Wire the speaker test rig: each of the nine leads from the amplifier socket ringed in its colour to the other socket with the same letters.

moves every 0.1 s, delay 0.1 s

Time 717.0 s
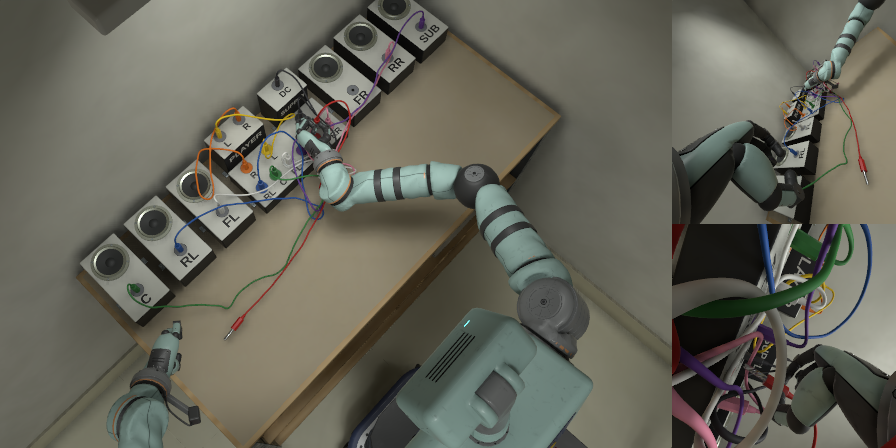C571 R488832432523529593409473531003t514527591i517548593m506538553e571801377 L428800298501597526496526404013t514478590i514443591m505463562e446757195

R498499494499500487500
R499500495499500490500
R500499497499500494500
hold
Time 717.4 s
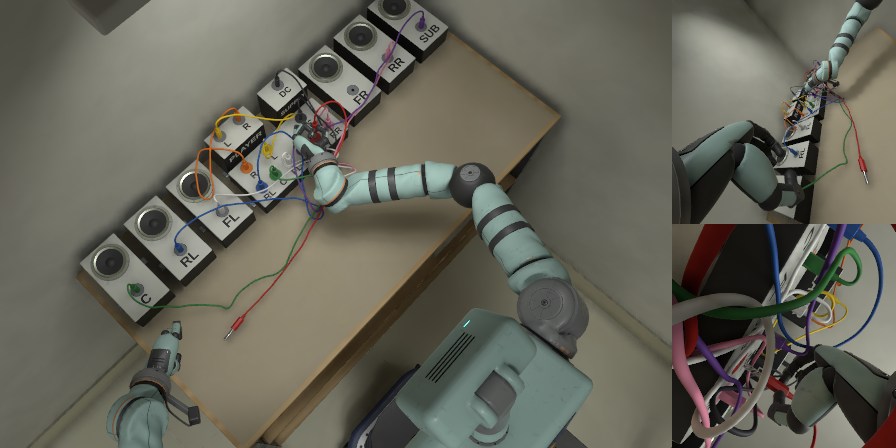C571 R487832430528525593405492531003t514527591i517548593m506538553e568799377 L428800298501597526496526404013t514478590i514443591m505463562e446757195

hold
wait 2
R501500499
R501502500
R501503500
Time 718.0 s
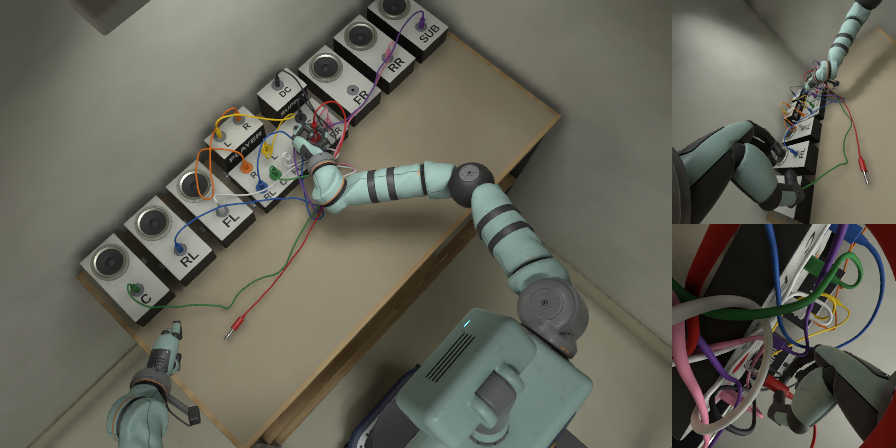C571 R487832429528525593405494531003t514527591i517548593m506538553e568799376 L428800298501597526496526404013t514478590i514443591m505463562e446757195

R502504500t501508496i500492495
R502504500t502509496i501491495
R502504500t502511495i501490494
Rt503512495i502488493
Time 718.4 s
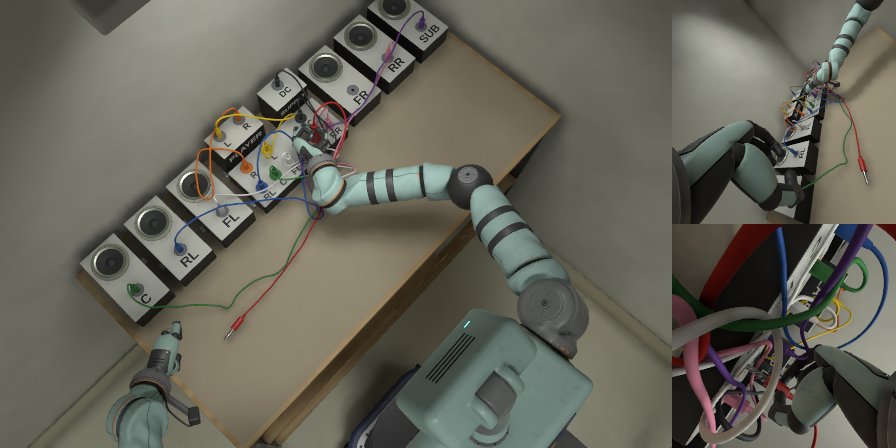C571 R487834429528525593405493531003t513527591i516548593m506538553e567800376 L428800298501597526496526404013t514478590i514443591m505463562e446757195

Rt503513494i501487492
Rt504514493i503486491
hold
hold
